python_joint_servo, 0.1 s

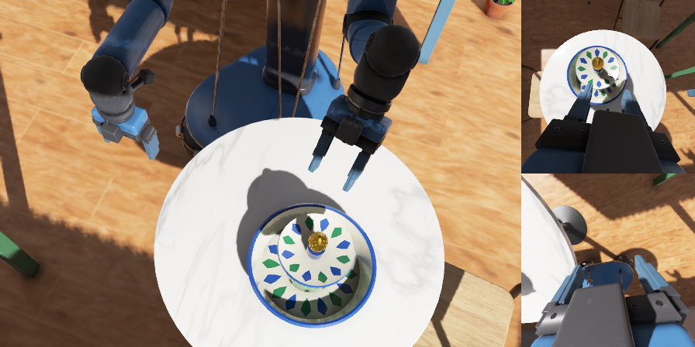R joints -12 21 85 0 -107 12, 551 -118 84, 0 0 -100, 0 -100 0, 94. L joints 18 12 126 16 -105 -18, 542 299 260, 57 -10 -82, -17 -99 0, 55. Torso joints 633. Camera 971 343 1067, -42 -17 -89, -39 92 1
right.servo_j([-0.204, 0.372, 1.488, 0.000, -1.860, 0.204])
right.gripper.move(0.094)
left.servo_j([0.306, 0.210, 2.201, 0.279, -1.839, -0.317])
left.gripper.move(0.055)
torso.move(0.633)

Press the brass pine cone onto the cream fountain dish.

left.servo_j([0.308, 0.204, 2.213, 0.283, -1.850, -0.316])
